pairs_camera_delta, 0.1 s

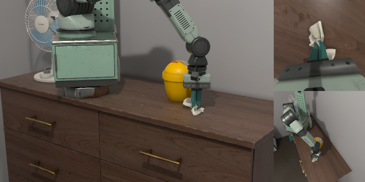R 217 56 1660, 0 97 23, -100 -1 3, 6. Camera 511, -1 -96 -27

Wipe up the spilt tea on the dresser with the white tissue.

position x=+14 y=+7 z=-9 rotation rx=-0.1 ry=+0.2 rz=-0.5 grip=-4
